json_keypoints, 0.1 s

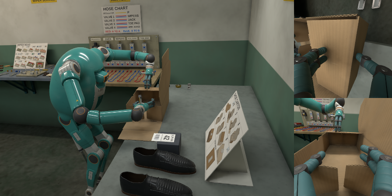R 491 -128 122, -3 100 -9, 100 4 9, 83, tips 0 -51 145, 12 49 147, -12 49 147. L 449 151 117, 1 -53 -85, -3 85 -53, 68, tips 0 39 145, 12 -46 146, -12 -46 147. Base. Camera 867 -1546 735, -23 90 -37, 97 23 -6
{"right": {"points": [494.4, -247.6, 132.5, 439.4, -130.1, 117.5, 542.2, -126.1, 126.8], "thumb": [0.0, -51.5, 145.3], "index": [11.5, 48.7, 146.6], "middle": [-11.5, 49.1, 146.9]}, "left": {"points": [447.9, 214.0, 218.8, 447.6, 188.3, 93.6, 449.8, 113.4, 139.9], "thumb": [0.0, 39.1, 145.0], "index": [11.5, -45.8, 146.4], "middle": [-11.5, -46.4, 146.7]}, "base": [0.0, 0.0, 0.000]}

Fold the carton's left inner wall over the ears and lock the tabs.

{"right": {"points": [493.0, -248.5, 134.9, 437.8, -130.8, 120.6, 541.1, -127.0, 130.2], "thumb": [0.0, -51.2, 145.4], "index": [11.5, 49.0, 146.6], "middle": [-11.5, 48.8, 147.0]}, "left": {"points": [451.4, 191.2, 204.7, 450.1, 186.3, 77.3, 452.1, 106.2, 109.7], "thumb": [0.0, 37.3, 145.0], "index": [11.5, -44.7, 146.9], "middle": [-11.5, -43.3, 146.7]}, "base": [0.1, -0.1, 0.000]}
